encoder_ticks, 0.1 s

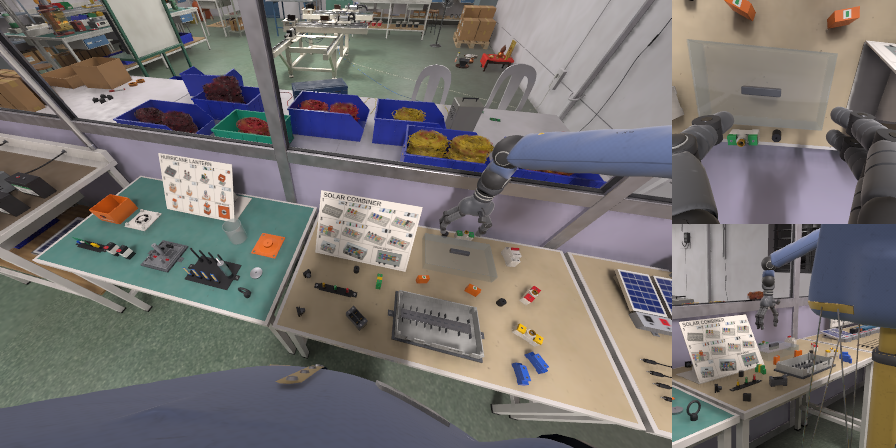R joints 101 40 -127 92 -60 7 50, 804 -339 190, -1 0 -100, -3 100 0, 114, tips 0 -72 177, 15 65 178, -15 65 178. Torso joints 845. Base. Camera 134 10 906, 62 16 -77, 24 -97 -1
3192,2507,607,3099,1363,2129,2613,114,0,-72,177,15,65,178,-15,65,178,845,0,0,2048

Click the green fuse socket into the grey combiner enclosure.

3163,2493,602,3007,1384,2147,2541,104,0,-64,177,15,61,178,-15,61,178,841,0,0,2048
